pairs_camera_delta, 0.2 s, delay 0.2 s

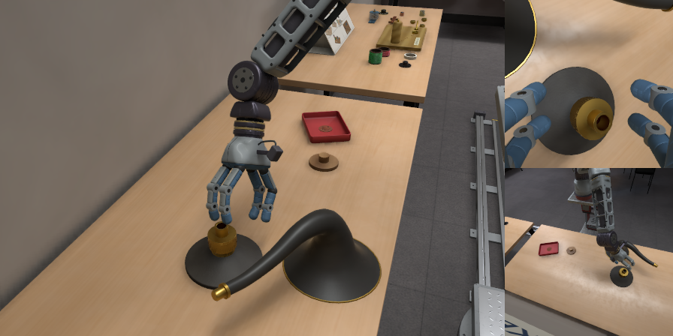R -22 89 887, -9 100 2, -74 -5 -67, 79, tips 18 -47 146, 18 47 147, -18 48 146, -18 -48 146. Camera 677, -2 -84 -54

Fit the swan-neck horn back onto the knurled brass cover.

position x=+16 y=-6 z=-5 rotation rx=-10.1 ry=-14.4 rz=-1.9 grip=+1 thumb thumb_x=+0 thumb_y=+0 thumb_z=+0 index index_x=+0 index_y=+1 index_z=+0 middle middle_x=+0 middle_y=+0 middle_z=+0 ring ring_x=+0 ring_y=-1 ring_z=+0
